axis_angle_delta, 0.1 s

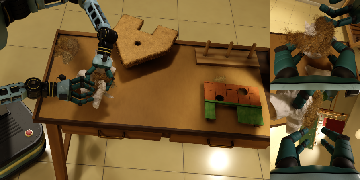R 588 240 187, 58 80 -14, -6 21 98, 32, tips 19 -24 131, 19 24 131, -19 24 131, -19 -23 131. L 542 311 127, 48 -63 -60, -68 -71 20, 63, tips 19 39 131, 19 -40 131, -19 -34 131, -19 34 131. Camera 1375 -338 1342, -45 47 -76, 67 74 7

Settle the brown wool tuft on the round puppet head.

right position: -0.3 0.1 0.4; rotation: -0.51 -0.85 0.14 3.6; gripper: 3.2; thumb: 0.0 0.0 0.0; index: 0.0 0.0 0.0; middle: 0.0 0.0 0.0; ring: 0.0 0.0 0.0
left position: 0.0 0.0 -0.1; rotation: -0.52 -0.84 0.14 3.8; gripper: 4.8; thumb: 0.0 -1.1 -0.1; index: 0.0 1.9 -0.3; middle: 0.0 1.1 -0.2; ring: 0.0 -1.2 -0.2
